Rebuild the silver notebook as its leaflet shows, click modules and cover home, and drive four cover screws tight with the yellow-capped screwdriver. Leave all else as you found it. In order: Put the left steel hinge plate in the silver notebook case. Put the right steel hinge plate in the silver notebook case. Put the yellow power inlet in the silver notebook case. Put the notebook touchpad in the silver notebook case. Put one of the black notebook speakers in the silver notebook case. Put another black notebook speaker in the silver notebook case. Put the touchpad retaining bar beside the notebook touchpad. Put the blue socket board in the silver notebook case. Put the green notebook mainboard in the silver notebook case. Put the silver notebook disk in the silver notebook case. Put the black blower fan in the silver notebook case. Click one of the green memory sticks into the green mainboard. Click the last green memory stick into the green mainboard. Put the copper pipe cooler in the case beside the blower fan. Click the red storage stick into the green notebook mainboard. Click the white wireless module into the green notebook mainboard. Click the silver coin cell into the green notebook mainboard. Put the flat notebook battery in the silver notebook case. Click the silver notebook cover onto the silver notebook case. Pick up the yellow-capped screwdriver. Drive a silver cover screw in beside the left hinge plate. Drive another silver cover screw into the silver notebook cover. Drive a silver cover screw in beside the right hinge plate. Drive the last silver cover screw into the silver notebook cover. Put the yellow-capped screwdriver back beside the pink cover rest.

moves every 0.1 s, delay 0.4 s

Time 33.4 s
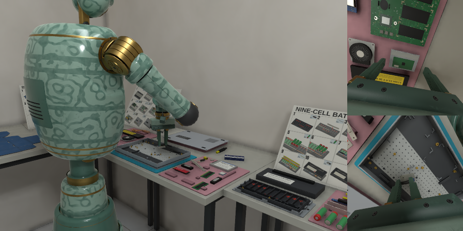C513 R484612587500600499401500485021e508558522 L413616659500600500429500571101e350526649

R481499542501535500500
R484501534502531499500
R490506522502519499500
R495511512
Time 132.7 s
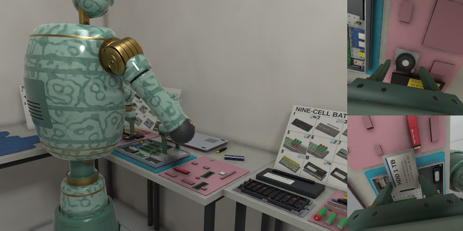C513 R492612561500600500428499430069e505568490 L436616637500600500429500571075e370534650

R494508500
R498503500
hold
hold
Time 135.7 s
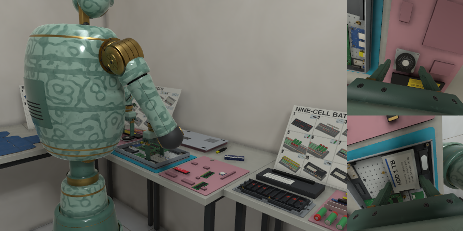C513 R479621563499600500428499430072e497574493 L436616637500600500429500570075e370534650

R508477495500506500500 L499515500
R517481489500512500494e511493490 L500511500
R528489480500521500500e511492478 L500506500
R537497474500528500495e512490469 L500502500500500500460
R542500471500531500500e512487465 L500499499500500500460e502497501
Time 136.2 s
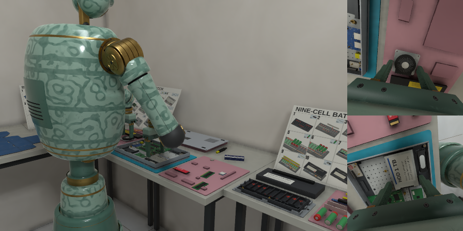C513 R480614562499600500426499433072e500572493 L436620637500600500429500570064e370536649

R544499470500533500496e511485464 L500499499500500500490
R545499469500533499500e509483465 L500499500500500500490
R545500469500533499495e508482467 L499500500500500500490
R545500469500533500500e507482470
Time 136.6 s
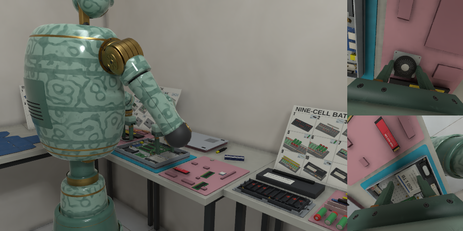C513 R495612552499600500407499464061e505568481 L436622637500600500429500571057e371537649

R545500469500534500496e506482472
R544499470500532499500e505482476
R541500472500530499500e504484480 L500499500
R533503477500525499500e502489486
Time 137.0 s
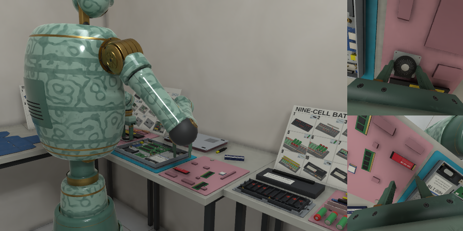C513 R514612539499600500401499513052e508560467 L436622637500600500429500571057e371536649

R524507484500519500500e499495492
R514512491500511500500e496502497
R506515495500504499497
R501511498
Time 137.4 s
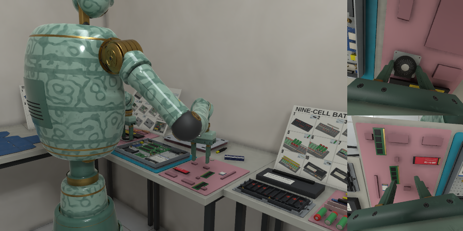C513 R530612528500600500416500554048e510554458 L436622637500600500429500571057e371536649

hold
hold
hold
hold
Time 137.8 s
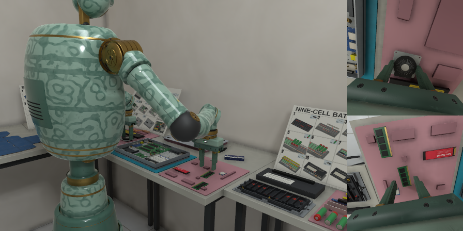C513 R534617525500600500422500562045e508555458 L436622637500600500429500571057e371536649

hold
L500490500
L502481498
L511478488
L521481477
L530489468
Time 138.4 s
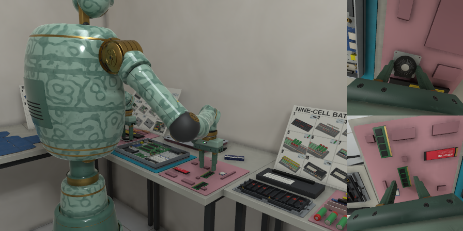C513 R534617525500600500421500562045e508555458 L436621637500600500429500571057e371536650

L535496464
L536499462
L536499462499501500500
L536499462
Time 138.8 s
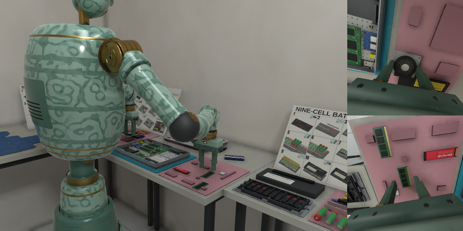C513 R534617525500600500421500562045e508555458 L444613629500600500429500570057e378534650

L536499462
L536500462
L536500462
L536499461
